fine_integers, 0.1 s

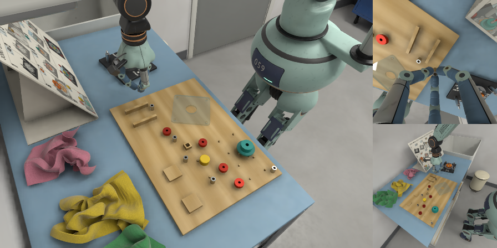R 524 -62 78, 0 0 -100, 0 -100 0, 8, tips 0 -12 146, 11 6 146, -11 6 146. Base. Camera 739 479 606, -38 -52 -77, -85 53 6
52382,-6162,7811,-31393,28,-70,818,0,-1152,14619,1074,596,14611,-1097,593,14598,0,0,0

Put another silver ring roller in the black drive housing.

50890,-11085,8498,-31441,28,-13,0,0,-859,14495,640,351,14412,-664,345,14399,2,1,0
